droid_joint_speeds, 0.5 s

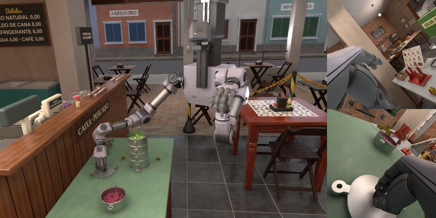R joints 30 30 60 68 -73 -68, 583 -417 810, 12 13 -98, 66 73 17, 15, tips 14 30 124, 21 59 127, 5 61 125, -11 53 122, -30 55 110. L joints 52 3 126 0 -106 0, 566 291 1298, 57 5 -82, -82 -2 -57, 96, tips 15 12 123, 26 -105 124, 5 -106 125, -16 -106 122, -40 -102 103. Torso joints 459. Base. Camera 1406 619 1601, -78 -55 -31, -57 82 -3

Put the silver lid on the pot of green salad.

[-0.05, 0.14, 0.46, 0.04, -0.18, 0.39, 1.00, 0.003, 0.008, -0.005, 0.000, -0.009, -0.005, 0.000, -0.006, -0.002, 0.000, 0.000, 0.000, 0.000, 0.000, 0.000, 0.00, 0.00, 0.00, 0.00, 0.00, 0.00, 0.00, 0.000, 0.000, 0.000, 0.000, 0.000, 0.000, 0.000, 0.000, 0.000, 0.000, 0.000, 0.000, 0.000, 0.000, 0.000, 0.000, 0.000, 0.000, 0.000]
